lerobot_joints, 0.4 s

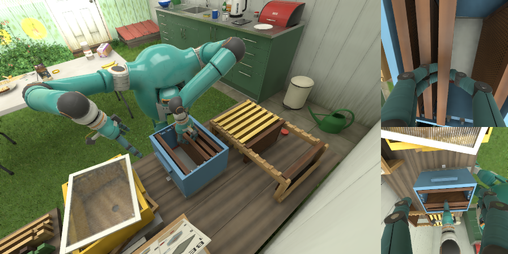R joints 108 88 -68 102 -54 89 29, 451 -249 1059, -9 36 -93, -97 -22 1, 126, tips 0 -75 146, 12 74 146, -12 74 146. L joints 134 32 -108 105 -68 66 13, 392 -5 885, -2 14 -99, 24 -96 -14, 16, tips 0 16 144, 12 -17 146, -12 -17 146. Torso joints 426. Base. Camera 933 -159 1528, -68 21 -70, 37 93 -8
{"right_j1.pos": 108.0, "right_j2.pos": 88.2, "right_j3.pos": -68.0, "right_j4.pos": 101.9, "right_j5.pos": -53.9, "right_j6.pos": 89.4, "right_j7.pos": 29.5, "right_grip.pos": 100, "right_thumb_x.pos": 0.0, "right_thumb_y.pos": -74.6, "right_thumb_z.pos": 145.9, "right_index_x.pos": 11.5, "right_index_y.pos": 74.1, "right_index_z.pos": 146.4, "right_middle_x.pos": -11.5, "right_middle_y.pos": 74.3, "right_middle_z.pos": 146.2, "left_j1.pos": 134.2, "left_j2.pos": 31.5, "left_j3.pos": -107.9, "left_j4.pos": 104.9, "left_j5.pos": -68.2, "left_j6.pos": 65.7, "left_j7.pos": 13.4, "left_grip.pos": 12, "left_thumb_x.pos": 0.0, "left_thumb_y.pos": 16.1, "left_thumb_z.pos": 144.5, "left_index_x.pos": 11.5, "left_index_y.pos": -16.6, "left_index_z.pos": 145.8, "left_middle_x.pos": -11.5, "left_middle_y.pos": -16.6, "left_middle_z.pos": 145.7, "t1.pos": 426.2, "forward.pos": 0.0, "left.pos": 0.0, "turn_left.pos": 0.0}

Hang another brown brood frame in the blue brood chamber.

{"right_j1.pos": 108.0, "right_j2.pos": 88.2, "right_j3.pos": -68.0, "right_j4.pos": 101.9, "right_j5.pos": -53.9, "right_j6.pos": 89.4, "right_j7.pos": 29.5, "right_grip.pos": 100, "right_thumb_x.pos": 0.0, "right_thumb_y.pos": -74.7, "right_thumb_z.pos": 146.0, "right_index_x.pos": 11.5, "right_index_y.pos": 74.0, "right_index_z.pos": 146.5, "right_middle_x.pos": -11.5, "right_middle_y.pos": 74.2, "right_middle_z.pos": 146.2, "left_j1.pos": 134.4, "left_j2.pos": 31.7, "left_j3.pos": -107.5, "left_j4.pos": 104.9, "left_j5.pos": -68.0, "left_j6.pos": 66.1, "left_j7.pos": 13.3, "left_grip.pos": 14, "left_thumb_x.pos": 0.0, "left_thumb_y.pos": 17.3, "left_thumb_z.pos": 144.5, "left_index_x.pos": 11.5, "left_index_y.pos": -17.6, "left_index_z.pos": 145.8, "left_middle_x.pos": -11.5, "left_middle_y.pos": -18.7, "left_middle_z.pos": 145.8, "t1.pos": 426.1, "forward.pos": 0.0, "left.pos": 0.0, "turn_left.pos": 0.0}
